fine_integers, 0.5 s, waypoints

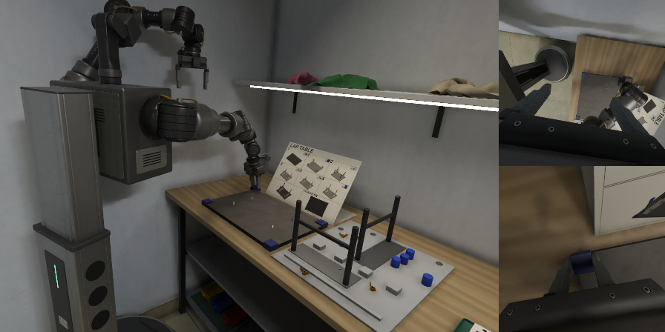R 721 -177 44, 19 -7 -98, -34 -94 0, 37. L 450 20 527, 0 0 -100, 90 -43 0, 110. Base. Camera -543 -849 573, 83 47 -29, 51 -86 6
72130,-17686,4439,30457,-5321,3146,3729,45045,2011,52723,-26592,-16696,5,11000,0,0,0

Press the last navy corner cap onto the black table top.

71761,-17747,3330,30458,-5318,3172,2791,45033,2028,52725,-26594,-16696,5,11000,-2,0,-2
